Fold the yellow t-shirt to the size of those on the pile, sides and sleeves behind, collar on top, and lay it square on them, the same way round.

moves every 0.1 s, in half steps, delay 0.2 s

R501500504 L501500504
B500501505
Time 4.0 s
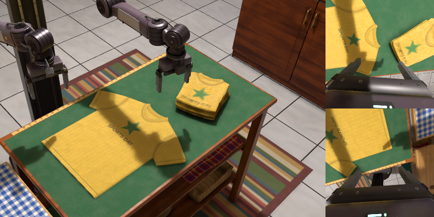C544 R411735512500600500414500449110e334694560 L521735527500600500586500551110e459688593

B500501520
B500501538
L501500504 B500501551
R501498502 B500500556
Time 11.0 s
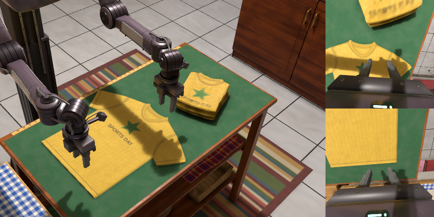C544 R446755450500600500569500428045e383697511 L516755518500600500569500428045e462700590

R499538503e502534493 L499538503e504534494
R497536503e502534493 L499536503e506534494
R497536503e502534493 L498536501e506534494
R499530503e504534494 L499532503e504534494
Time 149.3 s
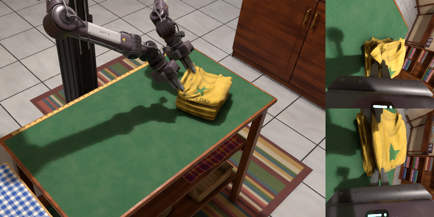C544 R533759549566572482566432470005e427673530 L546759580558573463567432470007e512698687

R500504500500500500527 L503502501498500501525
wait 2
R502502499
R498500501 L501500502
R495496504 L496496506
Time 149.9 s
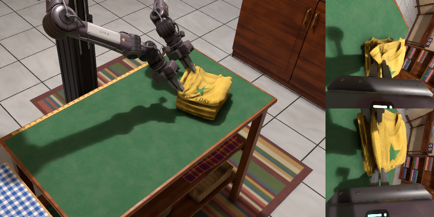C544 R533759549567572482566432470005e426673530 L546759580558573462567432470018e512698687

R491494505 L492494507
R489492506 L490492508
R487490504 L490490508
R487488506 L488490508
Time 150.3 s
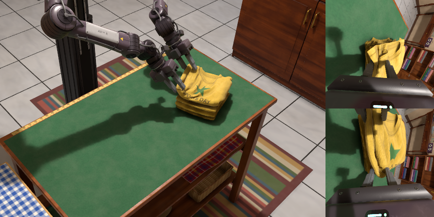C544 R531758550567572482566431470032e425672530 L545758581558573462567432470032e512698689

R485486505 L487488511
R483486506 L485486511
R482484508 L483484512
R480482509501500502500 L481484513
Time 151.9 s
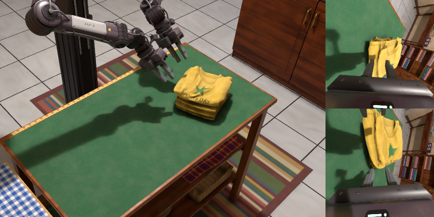C544 R520748553566573482567432470032e415667526 L535748586558573463567432470032e516695694

R508492491502500506521 L515486489503500508509
R507492489502500506500 L516484486505500509500
R509492489502500506509 L518482484506500511509
R509490489503500508500e501482491 L518480484506500511500
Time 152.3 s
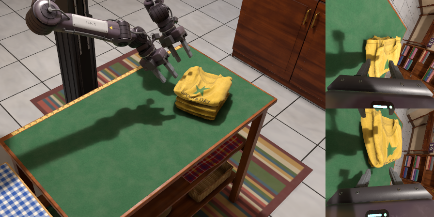C544 R521746551564575483569434470053e415666525 L537745584554577465570436469053e513697693

R511488488504500507510 L520480483506500511510
R510488486503500508500 L522478482504500513500
R510488484503500508511 L522476482506500513511
R510488486503500508500 L520476483506500513500
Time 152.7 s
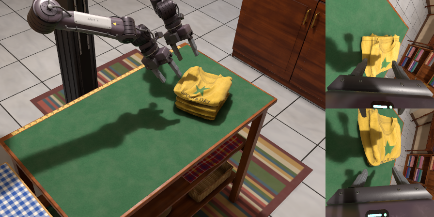C544 R522743548560578484572438468072e417664524 L541740580547582468575444466072e507700688

R510488484503500509510 L521474480506498513510
R510486484503500509500 L521476480506498513500
R510486486503502508510 L523474480506500513510
R510486486503502508500 L522474482506500513500
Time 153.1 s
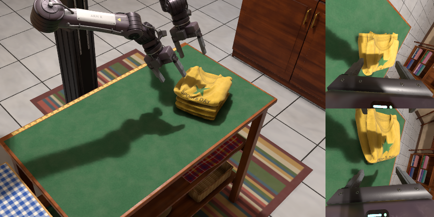C544 R523740544555582486576444466093e419662523 L544734575539588473581453464093e501702678

R510488486505500509507 L520476483506500513507
R510486486504500507500 L520476483506500513500
R508488487503500508500 L519476481506500511500
R510488486503500508500 L517478482506498511500
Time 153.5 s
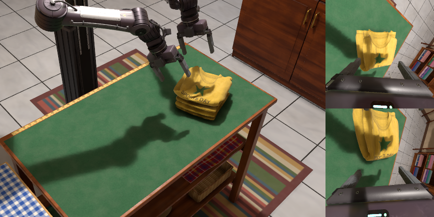C544 R525736541550586489578449464110e422660523 L548728571530593478585463461110e500701667

R509488489503500508500 L518480484504498511500
R507490489502500506500 L516480486504500511500
R507490489502500506500 L515482489505500509500
R508494491502500506500 L513484489504500507500
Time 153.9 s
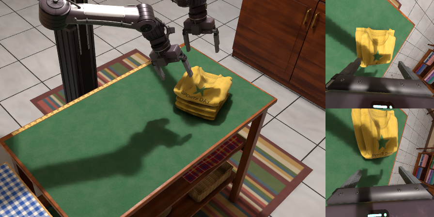C544 R526733538546588490581454463110e425659523 L552722567522596482588473461110e501696656

R508494493501500504500 L513488489503500508500
R507496496501500504500 L511494494
L506498498501500502500
hold
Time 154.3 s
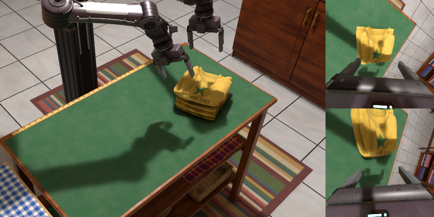C544 R527731536543590492582457463110e428657522 L554718564516597484589479460110e503692649

hold
R501504502500500500497 L501504502500500500497
R499504509499500496500 L495506510499500496500
R496502518497498492492 L487508517496500493492
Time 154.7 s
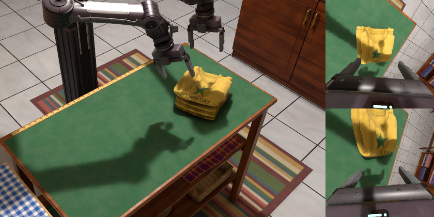C544 R527730536542590492583458463110e428657523 L554718564516598485589479460110e503691648

R494502525497498492500 L480510521492502490500
R494502527497498491495 L477510525492502488495
R493504530496498489500 L477512527492502488500
R493506530498498488495 L478514524492502488495
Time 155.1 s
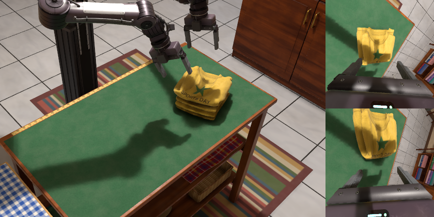C544 R525730540547588491581453464097e425658522 L550719568522596481587472460097e501695655

R495506529498498488500 L478516524492502488500
R495508529497498486493 L477516527491502486493
R493510530497498486500 L477518527491502484500
R496510531495498485494 L479518526491502484494
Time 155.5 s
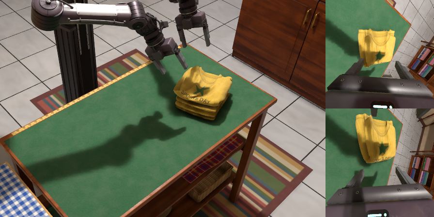C544 R524731546556582490576444467086e420659522 L544721574531591474583461461086e498701667

R497512528495498485500 L481520525489502485500
R497512528497496484493 L482522523489502485493
R498514526497496484500 L484524520490502482500
R499516523497498484492 L485524520490504482492
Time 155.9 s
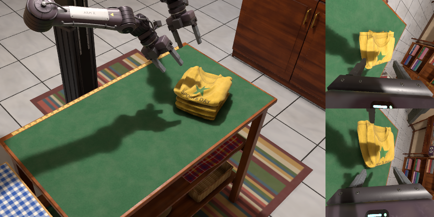C544 R522733553565575488570435470073e414661523 L539725579542584466577447464073e502703683

R502516525496498482500 L489526518488504483500
R501516523496498482493 L490526516488504483493e574450520
R502516518496496482500 L494528515488502483500
R504516513496496482493 L494530513488502483493
